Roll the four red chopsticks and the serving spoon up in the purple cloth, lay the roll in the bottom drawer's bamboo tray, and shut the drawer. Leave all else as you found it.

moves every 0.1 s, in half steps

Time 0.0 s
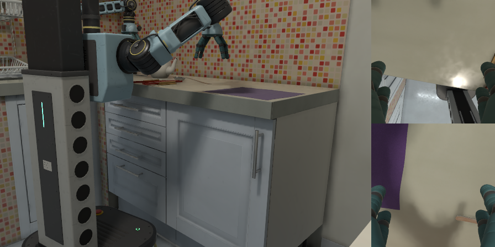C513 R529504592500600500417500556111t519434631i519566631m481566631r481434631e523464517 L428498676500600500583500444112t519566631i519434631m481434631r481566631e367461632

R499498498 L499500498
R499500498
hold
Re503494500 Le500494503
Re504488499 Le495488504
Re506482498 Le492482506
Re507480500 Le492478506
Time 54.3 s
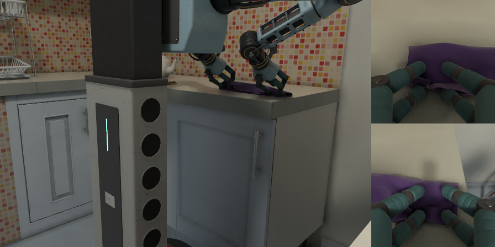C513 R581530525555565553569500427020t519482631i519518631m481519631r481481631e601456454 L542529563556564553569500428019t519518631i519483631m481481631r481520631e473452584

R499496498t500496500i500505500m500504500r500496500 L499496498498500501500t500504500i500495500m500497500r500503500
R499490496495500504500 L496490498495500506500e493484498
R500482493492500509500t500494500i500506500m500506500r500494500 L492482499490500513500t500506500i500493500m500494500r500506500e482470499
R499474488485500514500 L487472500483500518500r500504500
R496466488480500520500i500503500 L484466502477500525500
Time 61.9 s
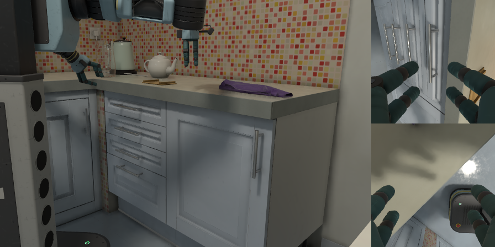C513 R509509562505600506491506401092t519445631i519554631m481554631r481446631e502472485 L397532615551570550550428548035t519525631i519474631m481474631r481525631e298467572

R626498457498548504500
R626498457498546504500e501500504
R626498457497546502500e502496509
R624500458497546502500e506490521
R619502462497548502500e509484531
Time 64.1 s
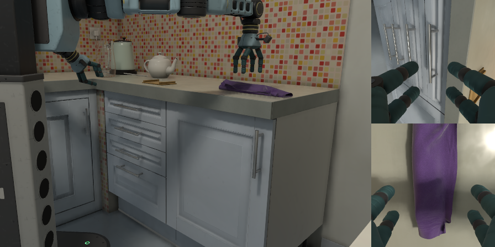C513 R561516554500600500428500431092t519445631i519554631m481554631r481446631e504462503 L397532615551570550550428548035t519525631i519474631m481474631r481525631e298467572

R496510498500502500500i500501500
R496526498502504499500
R495544496
R496556495502506499500
R496558495
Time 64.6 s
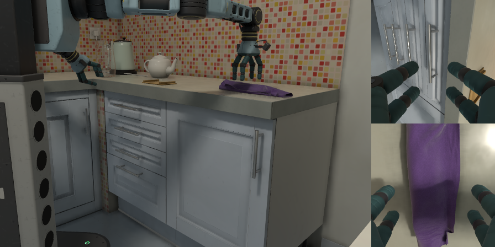C513 R561524554500600500426500433093t519445631i519555631m481554631r481446631e504463502 L397532615551570550550428548035t519525631i519474631m481474631r481525631e298467572

R498554497
R496542498
R498532497
R498526497
R498520497
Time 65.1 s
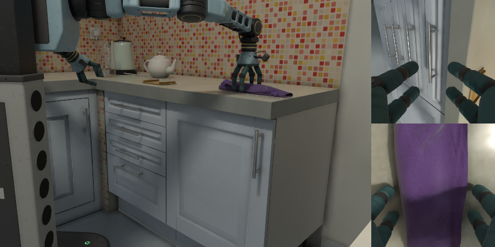C513 R561533554500600500425500434093t519445631i519555631m481554631r481446631e504464503 L397532615551570550550428548035t519525631i519474631m481474631r481525631e298467572

R499514498
hold
hold
hold
R496496498t500505500i500495500m500496500r500505500
hold
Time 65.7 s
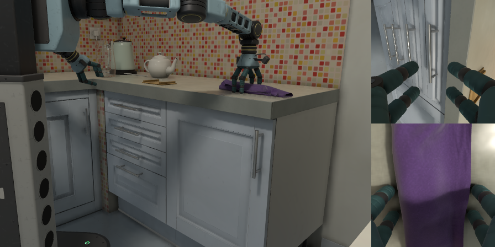C513 R561534554500600500425500434091t519446631i519554631m481554631r481446631e504464504 L397532615551570550550428548035t519525631i519474631m481474631r481525631e298467572

Rt500505500i500495500m500496500r500505500
Rt500505500i500495500m500495500r500505500
Rt500505500i500495500r500505500
Rt500505500i500495500m500495500r500505500
Rt500505500i500495500m500495500r500505500
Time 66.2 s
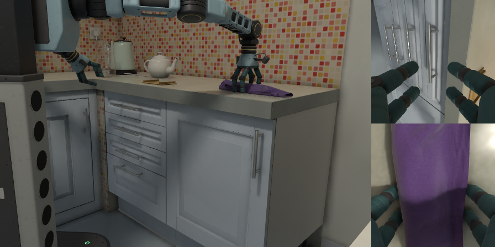C513 R561534554500600500425500434075t519455631i519547631m481547631r481454631e504464504 L397532615551570550550428548035t519525631i519474631m481474631r481525631e298467572

Rt500505500i500495500m500495500r500505500
Rt500505500i500495500m500495500r500505500
Rt500505500i500495500m500495500r500505500
Rt500505500i500495500m500495500r500505500
Rt500505500i500495500m500495500r500505500
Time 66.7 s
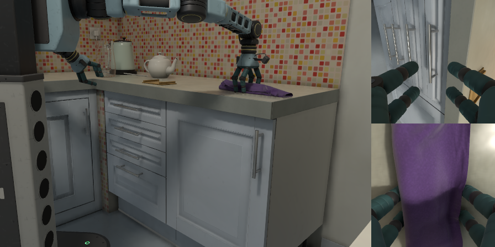C513 R561534554500600500425500434061t519462631i519540631m481540631r481461631e504464504 L397532615551570550550428548035t519525631i519474631m481474631r481525631e298467572

Rt500505500i500495500m500495500r500505500
Rt500505500i500495500m500495500r500505500
Rt500505500i500495500m500495500r500505500
Rt500505500i500495500m500495500r500505500
Rt500505500i500495500m500495500r500505500
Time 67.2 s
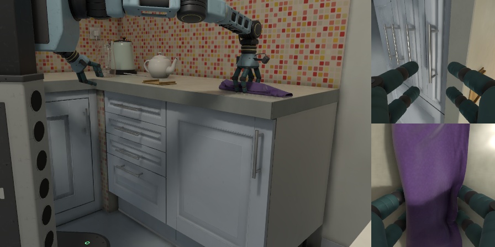C513 R561534554500600500425500434048t519469631i519534631m481535631r481467631e504464504 L397532615551570550550428548035t519525631i519474631m481474631r481525631e298467572

Rt500505500i500495500m500495500r500505500
Rt500505500i500495500m500495500r500505500
Rt500505500i500495500m500495500r500505500
Rt500505500i500495500m500495500r500505500
Rt500506500i500495500m500494500r500505500
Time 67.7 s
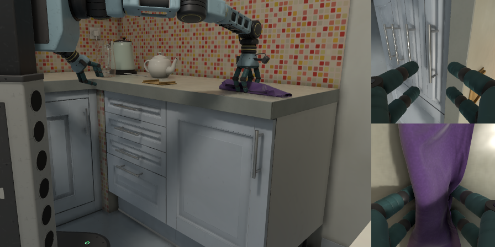C513 R561534554500600500425500434035t519476631i519528631m481528631r481474631e504464504 L397532615551570550550428548035t519525631i519474631m481474631r481525631e298467572

Rt500506500i500494500m500494500r500505500
Rt500506500m500494500r500505500
Rt500507500i500494500m500494500r500505500
Rt500507499i500494499m500494499r500505500
Rt500506499i500493499m500493499r500505500
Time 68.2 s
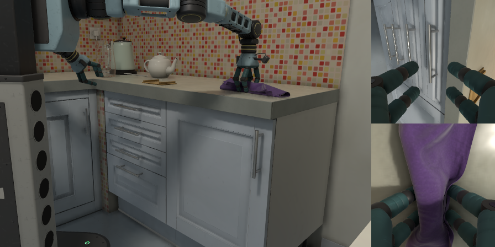C513 R561534554500600500425500434027t519481632i519525632m481523632r481480631e504464504 L397532615551570550550428548035t519525631i519474631m481474631r481525631e298467572

Rt500503498i500498499r500506499
Rm500498499r500507499
Rt500506498i500494498m500495498r500505498
Rt500509498i500488497m500490497r500510497
hold
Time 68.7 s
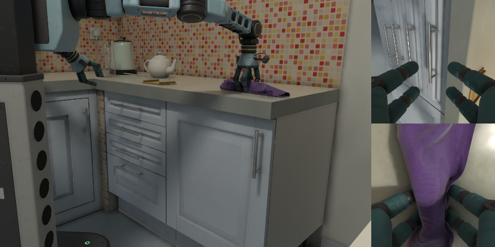C513 R561534554500600500425500434026t519483631i519525631m481521631r481482631e504464504 L397532615551570550550428548035t519525631i519474631m481474631r481525631e298467572

Rr500509497
Rt500507498r500508497
Rt500507498i500490498m500492498r500508497
Rt500508497i500489497m500491497r500509497
Rt500509497i500487497m500489497r500510497
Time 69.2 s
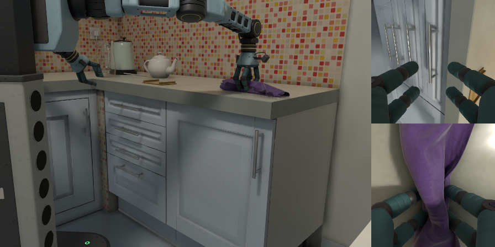C513 R561533554500600500425500434020t519485631i519522630m481518630r481486630e504464504 L397532615551570550550428548035t519525631i519474631m481474631r481525631e299467572

Rt500509496i500486496m500488496r500511496
Rt500510496i500484495m500487495r500512495
Rt500511496i500483495m500485495r500513495
Rm500484494r500513494
hold
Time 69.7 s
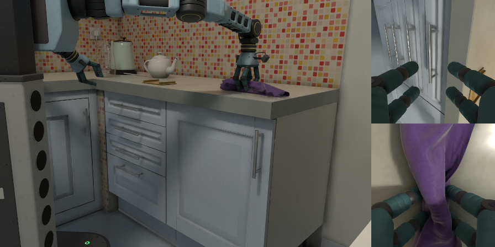C513 R561533554500600500425500434019t519486631i519521630m481519631r481487630e504464504 L397532615551570550550428548035t519525631i519474631m481474631r481525631e298467572

hold
hold
R500494497
R500482497
R498470497m500484494
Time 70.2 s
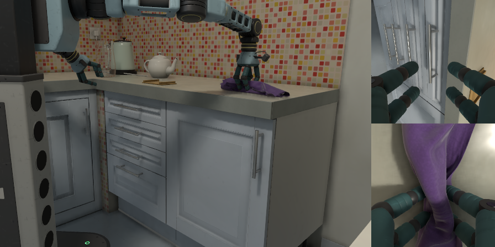C513 R561531554500600500425500434008t519490629i519515629m481515630r481491628e504464504 L397532615551570550550428548035t519525631i519474631m481474631r481525631e298467572

R494462492
R490456490t500504499i500494498m500494498r500505499
R485446487t500504499i500494498m500492497r500506498
R471430485t500505499i500492498m500491497r500508498
R454418482t500505498i500492497m500490496r500508497
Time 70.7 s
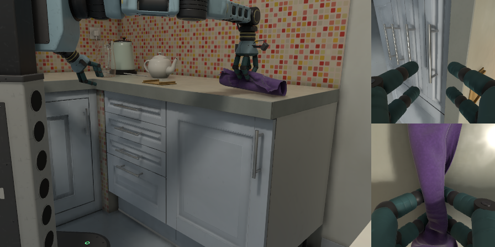C513 R558521552500600501425501434000t519494629i519510629m481510629r481494628e504465498 L397532615551570550550428548035t519525631i519474631m481474631r481525631e298467572

R425424487500498500500t500506498i500491497r500509497
R398442495502498499500m500489495
R378464505i500490496e489530446
R367482511502498499500t500507497m500488495r500509496
R363492514
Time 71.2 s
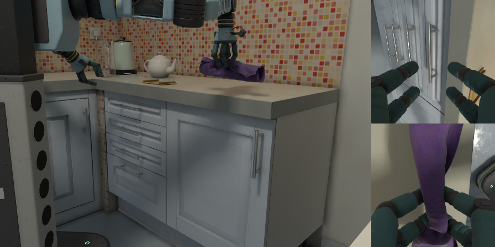C513 R536511553503600502426504433000t519494629i519510629m481511629r481495628e502471484 L397532615551570550550428548035t519525631i519474631m481474631r481525631e298467572

R363498514501496502500
R363498514501496502500e494512482
R363498514503496500500e496512491
R364498516r500510496e500506503
R364498516503496500500e503498510
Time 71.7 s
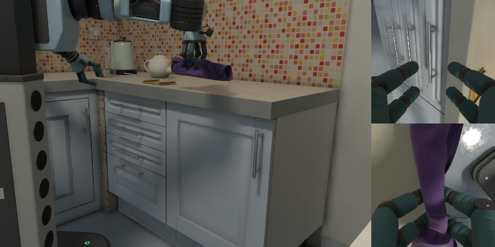C513 R507511557505600504427506431000t519495629i519511629m481511629r481495628e501473480 L397532615551570550550428548035t519525631i519474631m481474631r481525631e298467572

R362496517e507492520
R361498515501496502500e510486530
R363498514501498502500e512482542
R363498514503498500500
R370496514503498500500
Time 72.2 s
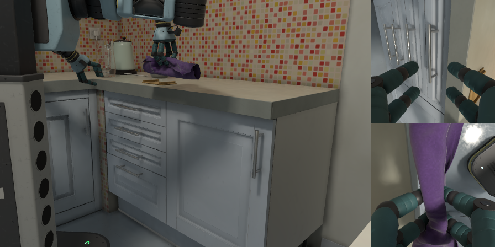C513 R479510561507600506429509430000t519495629i519511629m481511630r481495629e503470486 L397532615551570550550428548035t519525631i519474631m481474631r481525631e298467572

R381498513503496500500
R403500508
R426500506
R456498501 L498498497
R477498500
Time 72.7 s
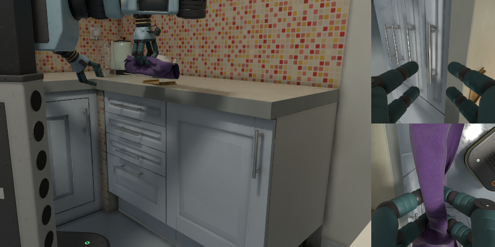C513 R462510563507600506430509429000t519495629i519511629m481511630r481495629e504464498 L397532615551570550550428548035t519525631i519474631m481474631r481525631e298467572

hold
hold
hold
hold
R498500497 L499500498
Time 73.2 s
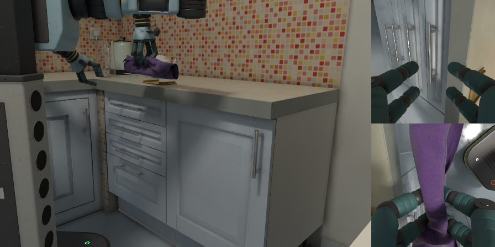C513 R462510563506600506430509429000t519495629i519511629m481511630r481495629e504464498 L397532615551570550550428548035t519525631i519474631m481474631r481525631e298467572

R498504497e500508503 L499506498e500506500
R498512497e500514503 L499512498e500512500
R499520498e501522504 L497520500e500522500
R499526498e501528504 L499528498e500528500
R499534498e500538503 L499536498e500538500
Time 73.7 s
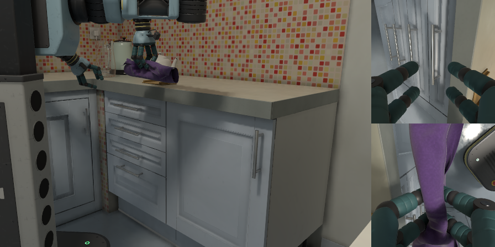C513 R462515563506600506430509429000t519495629i519511629m481511630r481495629e504467498 L397536615551570550550428548035t519525631i519474631m481474631r481525631e298470572

R498542497e500546503 L498544497e500546500
R499550498e500550503 L498550497e500552500
R497558500e500552503 L497558500e500556500
R497564500e500554503 L499564498e503562500
R498562497e500556503 L499562498e502562499
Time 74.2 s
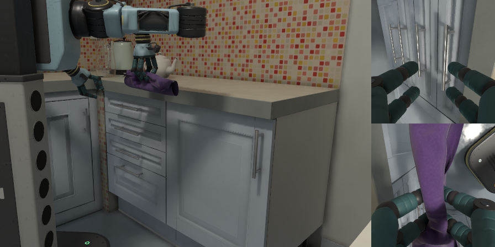C513 R462525563506600506430509429000t519495629i519511629m481511630r481495629e504478498 L397547615551570550550428548035t519525631i519474631m481474631r481525631e299481572

R498554497e500554503 L499556498e500558500
R498552497e500552503 L497552500e500554500
R499550498e500552503 L497552500e500552500
R499552498e500552503 L499554498e500554500
R499548498e500552503 L499550498e500552500
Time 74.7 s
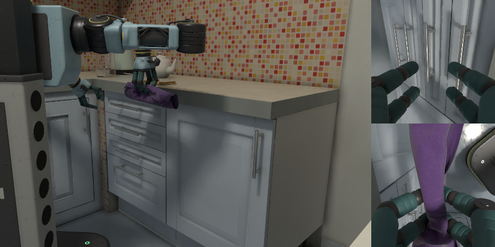C513 R462539563506600506430509429000t519495629i519511629m481511630r481495629e504489498 L397560615551570550550428548035t519525631i519474631m481474631r481525631e299493572

R499550498e500552503 L499550498e500552500
R499550498e500552503 L498552497e500552500
R499550498e500552503 L498552497e500552500
R499548498e500552503 L499550498e500552500
R498550497e500552503 L499550498e500552500
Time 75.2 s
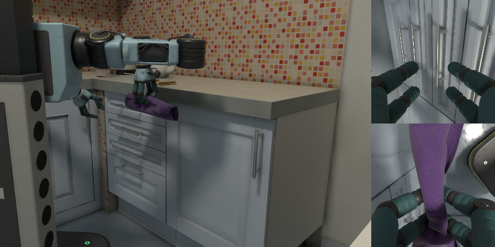C513 R462550563506600506430509429000t519495629i519511629m481511630r481495629e504501498 L397572615551570550550428548035t519525631i519474631m481474631r481525631e299504572

R498550497e500552503 L499550498e500552500
R498550497e500552503 L499550498e500552500
R499552498e500552503 L499552498e500554500
R499552498e500552503 L499552498e500554500
R499550498e500552503 L499552498e500552500
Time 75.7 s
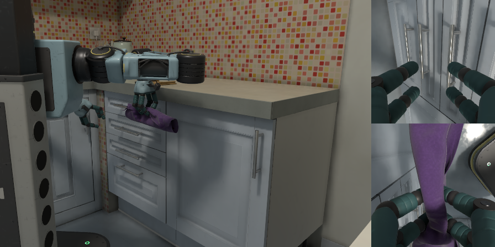C513 R462560563506600506430509429000t519495629i519511629m481511630r481495629e504512498 L397582615551570550550428548035t519525631i519474631m481474631r481525631e299516572

R499552498e500552503 L499552498e500554500
R499550498e500552503 L499552498e500552500
R499550498e501552504 L497550500e500552500
R497550500e501554504 L497552500e500552500
R497552500e500556503 L499554498e500556500
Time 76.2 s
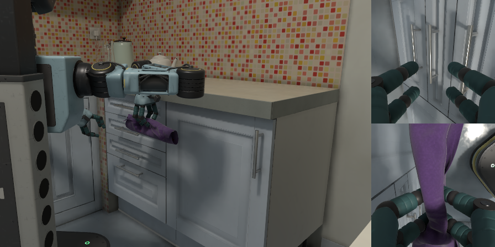C513 R462573563506600506430509429000t519495629i519511629m481511630r481495629e504524498 L397594615551570550550428548035t519525631i519474631m481474631r481525631e299527572

R499554498e500556503 L499556498e500558500
R499554498e500554503 L499554498e500556500
R499552498e500554503 L499554498e500554500
R499554498e500554503 L499556498e500556500
R499554498e500554503 L499554498e500556500
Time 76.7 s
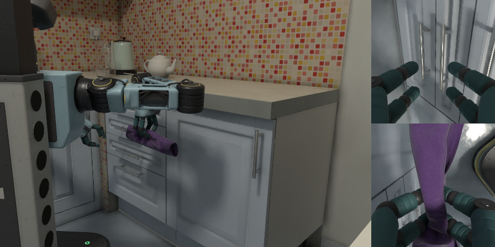C513 R462585563506600506430509429000t519495629i519511629m481511630r481495629e504536498 L397607615551570550550428548035t519525631i519474631m481474631r481525631e299539572

R499552498e500554503 L499550498e500554500
R499552498e500554503 L499552498e500556500
R499552498e500554503 L499552498e500554500
R499552498e500554503 L500554500e500556500
R499552498e500556503 L500554500e500556500
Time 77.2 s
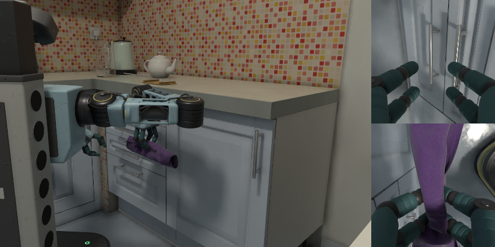C513 R462597563506600506430509429000t519495629i519511629m481511630r481495629e504548498 L397618615551570550550428548035t519525631i519474631m481474631r481525631e299551572

R499554498e500556503 L499556498e500556500
R499552498e500556503 L499554498e500554500
R499548498e500554503 L499548498e500550500
R499540498e501552504 L499540498e498546501
R499532498e501542504 L499532498e498538501
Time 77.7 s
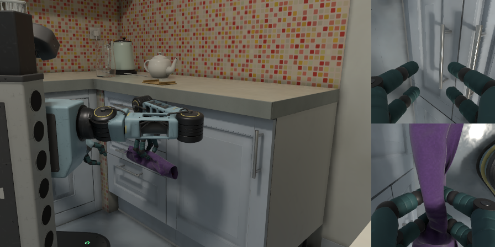C513 R462608563506600506430509429000t519495629i519511629m481511630r481495629e504560498 L397629615551570550550428548035t519525631i519474631m481474631r481525631e299563572

R499524498e500528503 L499524498
R499516498e498516501 L500516500
Re500506503
hold
L499502498
hold
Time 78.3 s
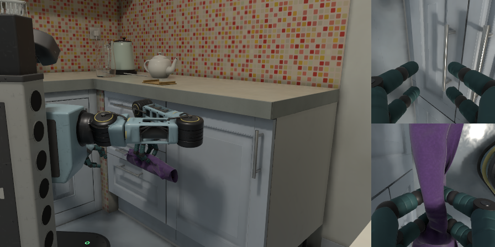C513 R462610563506600506430509429000t519495629i519511629m481511630r481495629e504564498 L397632615551570550550428548035t519525631i519474631m481474631r481525631e299566572

hold
hold
hold
R499506498e500510503 L499508498e500510500
R499522498e500526503 L499524498e500524500
R499542498e500544503 L499542498e500544500
